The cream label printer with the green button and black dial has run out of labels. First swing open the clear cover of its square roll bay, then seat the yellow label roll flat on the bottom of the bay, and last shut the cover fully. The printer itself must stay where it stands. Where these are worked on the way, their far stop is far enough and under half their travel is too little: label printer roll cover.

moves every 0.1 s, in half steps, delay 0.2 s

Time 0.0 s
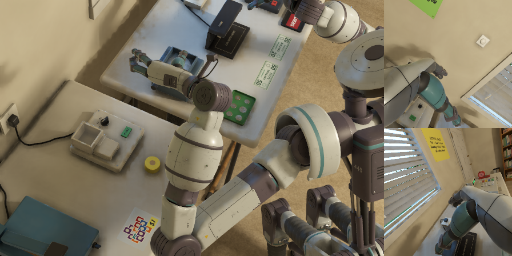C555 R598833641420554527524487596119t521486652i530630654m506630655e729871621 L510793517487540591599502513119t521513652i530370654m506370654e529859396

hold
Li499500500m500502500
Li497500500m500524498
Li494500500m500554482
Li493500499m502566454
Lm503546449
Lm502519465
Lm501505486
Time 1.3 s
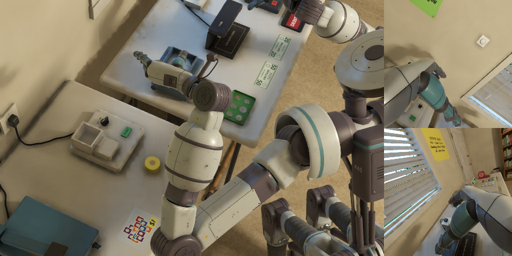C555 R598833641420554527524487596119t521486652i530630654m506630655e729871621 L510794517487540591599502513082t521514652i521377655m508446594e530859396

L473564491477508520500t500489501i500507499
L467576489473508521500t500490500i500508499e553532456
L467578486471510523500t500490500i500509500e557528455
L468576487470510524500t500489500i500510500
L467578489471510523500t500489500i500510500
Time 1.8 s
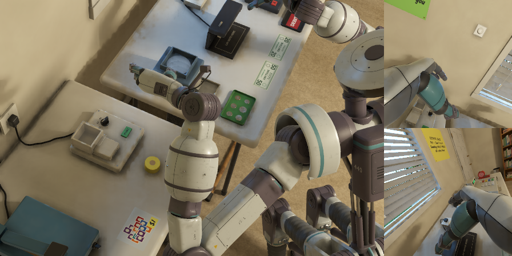C555 R598833641420554527524487596119t521486652i530630654m506630655e729871621 L503810515486555582598519504060t522498654i522390655m508445593e538865389

L467578489471510523500t500490500i500505500
L470576489471510523500t500491500i500505500e547508467
L471572490473510524500t500499500i500504500e541500473
L473570491473510524500t500491499i501514499m500500497e537498474
L473568491471508523500t500499500i500501500m500501500
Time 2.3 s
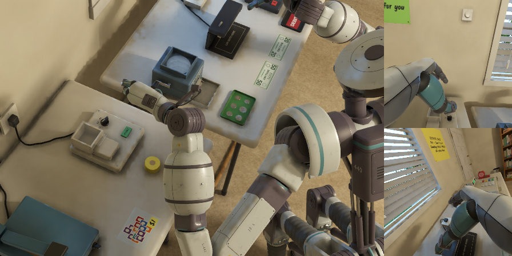C555 R598833641420554527524487596119t521486652i530630654m506630655e729871621 L494833511478573565590541485038t522483654i522403655m508445593e553870378

L473566491473508521500t500498500i500501500m500500501
L471572490476510521500i499494500
L468582487476510521500e533494479
L465588487474508520500
L467588489473508521500
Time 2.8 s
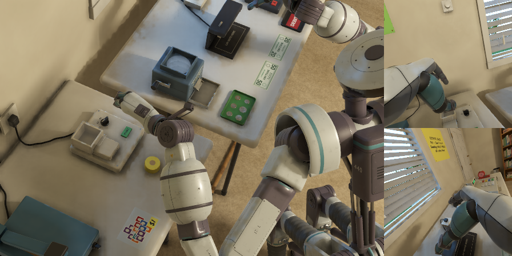C555 R598833641420554527524487596119t521486652i530630654m506630655e729871621 L487851508468581550580551467034t522480653i522405654m508445593e560869374

L467584489471510523500
L468580490471510523500e509488490
L473568491477508520500e505490494
L481552494484506515500
L490530496489504509500
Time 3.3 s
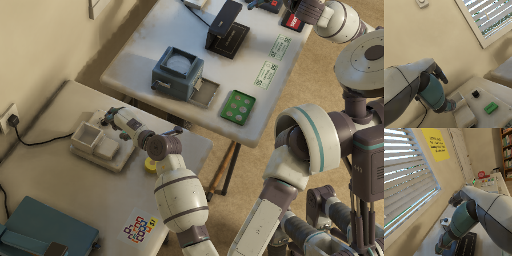C555 R598833641420554527524487596119t521486652i530630654m506630655e729871621 L477874504455584531565555447035t522480653i521403654m508445593e564867370

hold
L500500500
hold
L500500500
L494510503
L489526509500498500500
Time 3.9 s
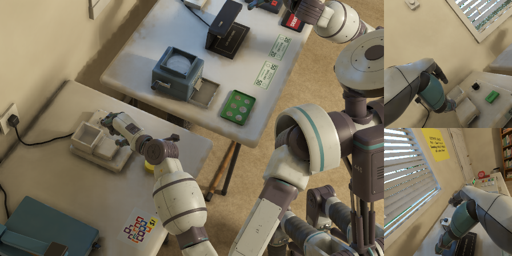C555 R598833641420554527524487596119t521486652i530630654m506630655e729871621 L475879503451583527560555442035t522480653i521403654m508445593e565867370

L481542515
L474556517500498500500
L473556518501498499500
L475548518501498499500e484526521
L478534515500498500500e482514516
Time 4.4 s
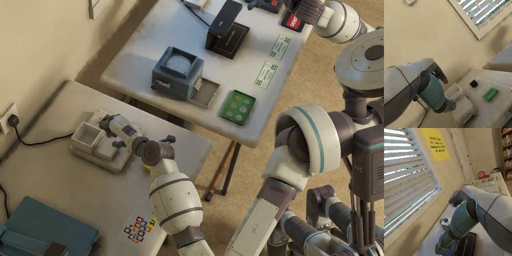C555 R598833641420554527524487596119t521486652i530630654m506630655e729871621 L471887506451583527561555443035t522480653i521403654m508445593e563872373

L479518511
L481506509
L479506508t500502500
L480502507
L483496506
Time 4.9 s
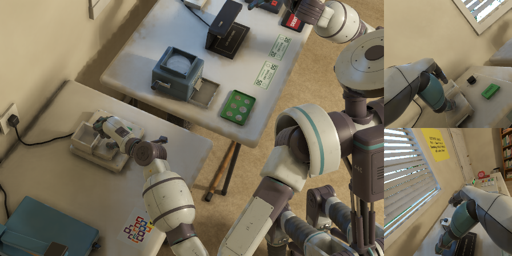C555 R599833641420554527524487596119t521486652i530630654m506630655e729871621 L465895510451583526562554444034t522479653i521403654m508445593e558875377

L487488505t500503500
L493482502
L496476502
L497474503t499499500
L494472503500502500500t499498500
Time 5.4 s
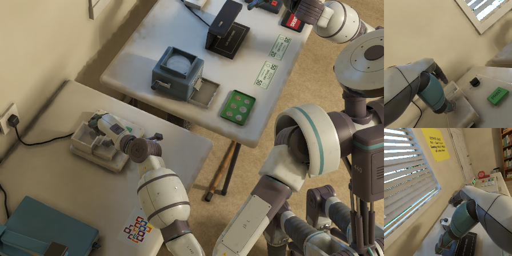C555 R598833641420554527524487596119t521486652i530630654m506630655e729871621 L462892511451583526562554444037t522482653i521403654m508445593e554873379

L492464503
L488456508497506500500t500497500
L481450512494510497500e466438502
L471450517491514498500e458420505
L461450522491518498500t500498500e454418512
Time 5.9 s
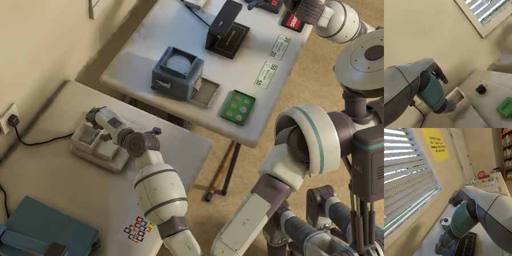C555 R598833641420554527524487596119t521486652i530630654m506630655e729871621 L460884512452583527561554442036t521481653i521403654m508445593e551868379

L453452525491520498500e451422521
L446456529491520498500e449430529
L446468529491518498500
L450478528491516498500
L459486522493514499500
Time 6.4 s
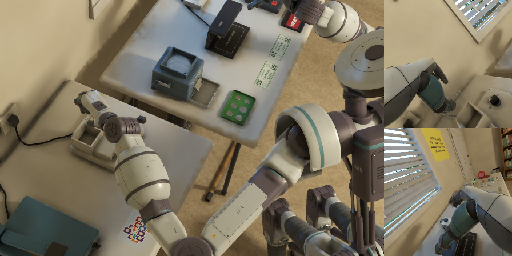C555 R598833641420554527524487596119t521486652i530630654m506630655e729871621 L449871518458587527552547429035t521480653i521403654m508445593e538847384

L467492516496512499500
L478494510
hold
Lt500501500
hold
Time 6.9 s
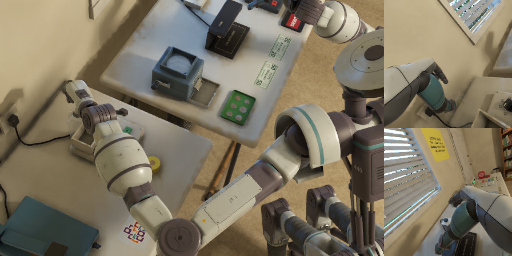C555 R598833641420554527524487596119t521486652i530630654m506630655e729871621 L440867524463589527544542420035t521480653i521403654m508445593e530840392

hold
L511502499497502500500t500505500i500496500
L528504496494504500500t500508500i500493500
L553504489492508500500t500509500i500491500
L576506482489512501500e531494466
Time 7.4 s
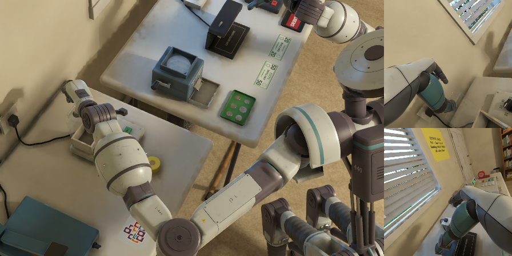C555 R598833641420554527524487596119t521486652i530630654m506630655e729871621 L440868524463589527543542420037t521481653i521402654m508445593e530840392

L591512474487514499500e539488460
L596518469484514499500
L596522463483516498500
L593522460483516498500e546518464
L593526457481516497500e549528461
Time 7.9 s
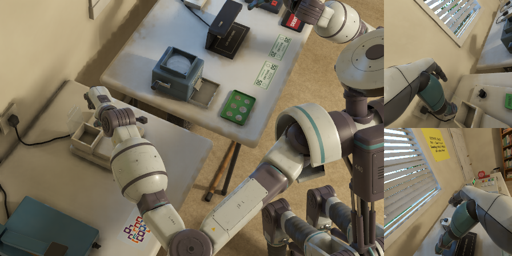C555 R598834641420554527524487596119t521486652i530630654m506630655e729871620 L460870518464591521534533412050t521490653i521394654m508445593e539839383

Re499500501 L593528457481516497500
L591530456481518497500
L590538457481518497500e549486466
L587542460481518497500
L584552461483516498500
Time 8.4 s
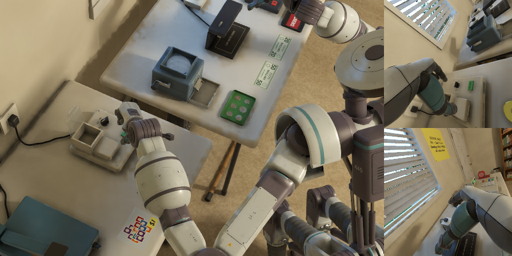C555 R598834641420554527524487596119t521486652i530630654m506630655e729871621 L488878505467594510519517403050t521490653i521394654m508445593e555842370

L575558465486514498500e547520475
L562566470486512498500e539536481
Re500500500 L547560478487510496500e525522490
L535542486491508498500
L521524492494506497500
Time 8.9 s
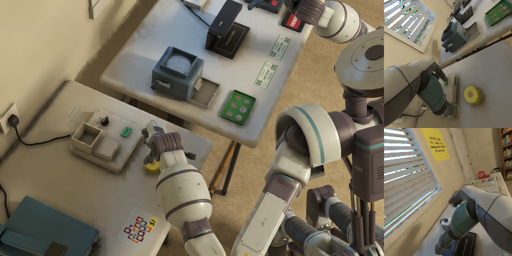C555 R598833641420554527524487596119t521486652i530630654m506630655e729871621 L507893496468595501506503400050t521490653i521394654m508445593e566846364

L507508498
hold
hold
L500502500
L500514503
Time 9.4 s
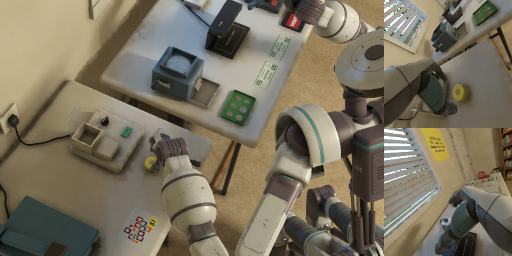C555 R598833641420554527524487596119t521486652i530630654m506630655e729871621 L511898494469595499503500400050t521490653i521394654m508445593e567846364

L499526507
L499536510
L499538510500498500500
L500534506
L500528503
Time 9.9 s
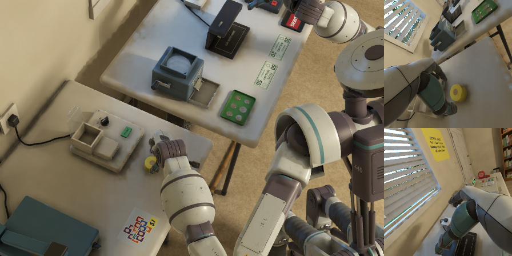C555 R598833641420554527524487596119t521486652i530630654m506630655e729871621 L511903495469595499503500400050t521490653i521394654m508445593e566847365

L501526501
L500522500
L500514500
hold
hold
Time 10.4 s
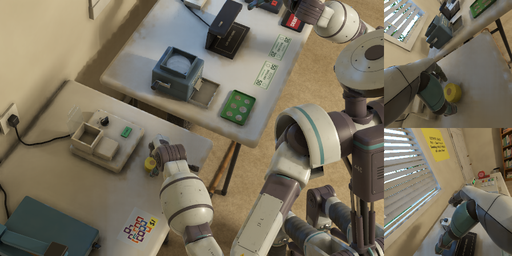C555 R598833641420554527524487596119t521486652i530630654m506630655e729871621 L511910496470595498504500400050t521490653i521394654m508445593e565849365

hold
Lt500494500i500505500
Lt500491500i500508500
Lt500488500i500510500
Lt500489500i500511500
Lt500491500i501510500
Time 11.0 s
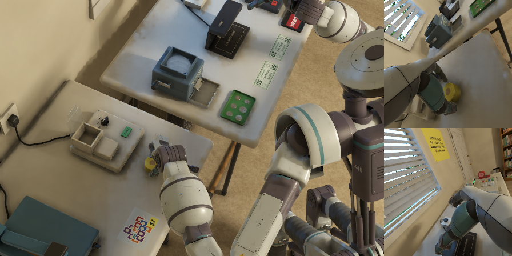C555 R598833641420554527524487596119t521486652i530630654m506630655e729871621 L511911496470595498504500400043t521485653i521398654m508445593e565849365

Lt500499500i500503500m500500499
Lt501497499i501505499m500500496
Lt501494499i501508499
Lt501493499i501507499m500500496
Lt500490499i500509499m500500496
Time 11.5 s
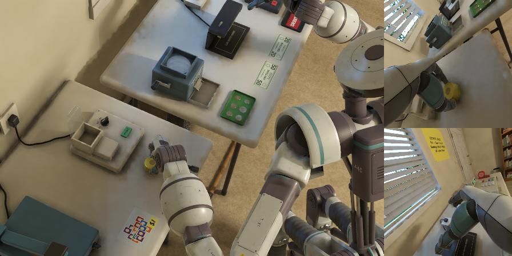C555 R598833641420554527524487596119t521486652i530630654m506630655e729871621 L511911496470595498504500400031t521478653i522406654m508445592e565849365

L500490500m500500496
L500476500i501509499m500500496
L497462500500502500500m500500496
L492452500e494480500
L479440505500502500500m500500496
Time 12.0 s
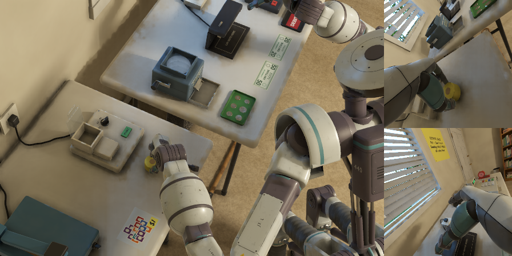C555 R598833641420554527524487596119t521486652i530630654m506630655e729871621 L511909496470595499504500400030t521477653i522407654m508445585e565849365

L464430510500504500500
L446426515500506500500
L430432520500506500500m500499498
L416446524500506500500
L408460527500506500500e435490541
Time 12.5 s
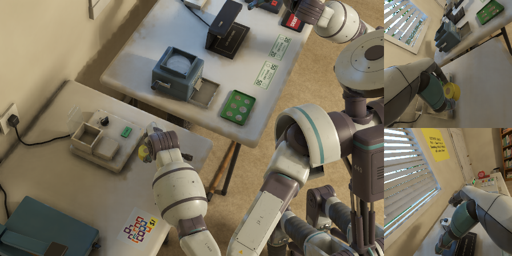C555 R598833641420554527524487596119t521486652i530630654m506630655e729871621 L503892498469595500500500400030t521477653i522407654m508445580e559845368

L402472527500506500500e434484546
L401480529499506501500
L402486527499506501500
L405490527
L412496525500504503500
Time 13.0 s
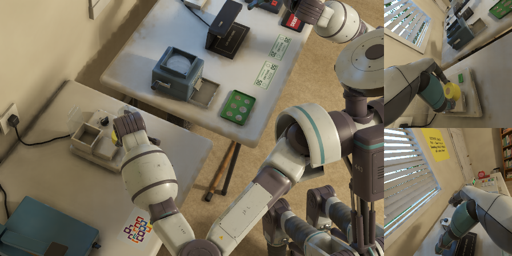C555 R598833641420554527524487596119t521486652i530630654m506630655e729871620 L476881506470596502494500400031t521477653i522407654m508444578e539842383

L425506521500504503500
L440512516500504503500
L455514511
L472510507
L489506503
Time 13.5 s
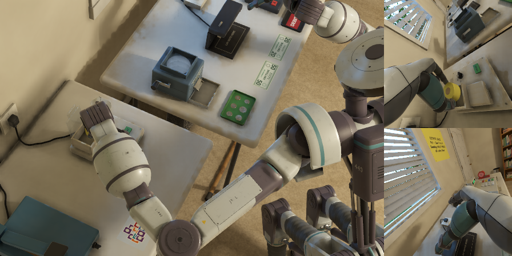C555 R598833641420554527524487596119t521486652i530630654m506630655e729871620 L457882512470595503490500401031t521477653i522407654m508444578e529842393

hold
hold
hold
L497514500
L496526502500502500500
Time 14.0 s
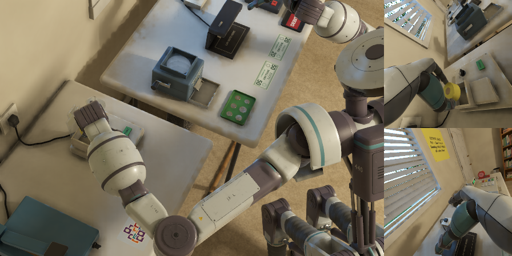C555 R598833641420554527524487596119t521486652i530630654m506630655e729871620 L454883513470595503490500401031t521477653i522407654m508444578e528842395

L497528503
L499526501
L500522500
L500520500
L500520500
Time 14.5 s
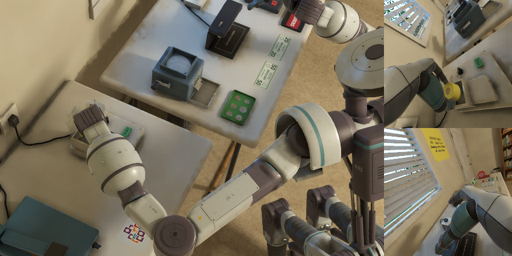C555 R598833641420554527524487596119t521486652i530630654m506630655e729871620 L453889513470595503489500401031t521477653i522407654m508444578e528842395

L500518500
L500512500
hold
hold
L500500500t501496500i501504500
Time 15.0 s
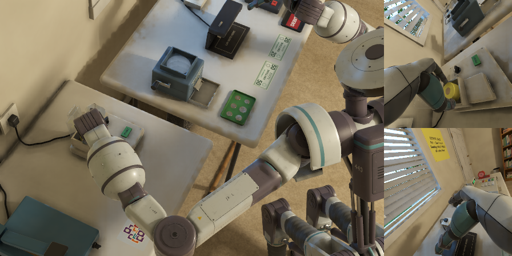C555 R598833641420554527524487596119t521486652i530630654m506630655e729871620 L453894513470595503489500401031t521477653i522407654m508444578e528843395

L500498500t501500500i500501500
L499496499t500501500i500499500
hold
L500498500t500501500i500499500
Lt500501500i500499500
Lt500505500i500495500m500500501
